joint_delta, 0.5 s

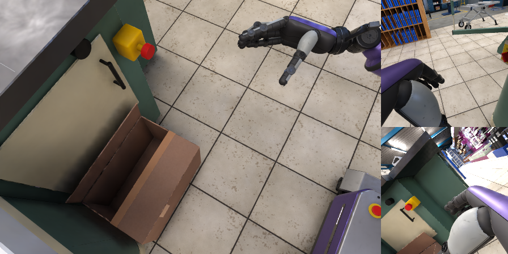R joints 20 23 6 105 89 -34 18, 841 -339 490, 38 92 -14, 93 -37 10, 168, tips 26 -19 216, 37 182 218, 7 183 219, -22 184 213, -49 181 180. L joints -22 138 24 144 -116 86 15, 635 507 550, 42 2 -91, 5 -100 0, 168, tips 26 18 216, 37 -182 218, 7 -183 219, -22 -184 213, -49 -181 180. Torso joints 61. Camera 752 206 1193, 23 -28 -93, -85 -52 -6

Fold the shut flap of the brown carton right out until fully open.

R525519500532496515528500t500500500m500500500r500500500l500500500 L566498491520511499501500t500500500 T451
